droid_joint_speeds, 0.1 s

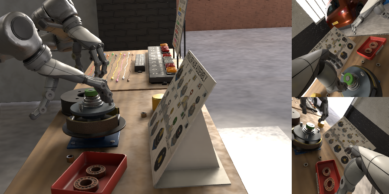R joints 118 89 -107 126 94 -46 31, 589 -278 193, 0 -1 -100, 87 50 0, 104, tips 6 -39 115, 25 142 112, 6 142 112, -12 143 109. L joints 85 44 -50 119 71 -90 60, 593 2 222, 0 0 -100, -87 49 0, 54, tips 13 -16 134, 26 -86 136, 7 -86 136, -11 -45 67. Torso joints 543. Base. Camera 789 -1104 487, -2 95 -30, 100 1 -4

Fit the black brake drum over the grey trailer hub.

[0.00, 0.00, 0.00, 0.00, 0.00, 0.00, 0.00, 0.00, 0.000, 0.000, 0.000, 0.000, 0.000, 0.000, 0.000, 0.000, 0.000, 0.000, 0.000, 0.000, 0.01, 0.00, 0.01, -0.01, 0.01, -0.01, -0.01, 0.48, 0.000, 0.000, 0.000, 0.000, 0.000, 0.000, 0.000, 0.000, 0.000, 0.000, 0.002, 0.011, 0.000, 0.000, 0.000, 0.00]
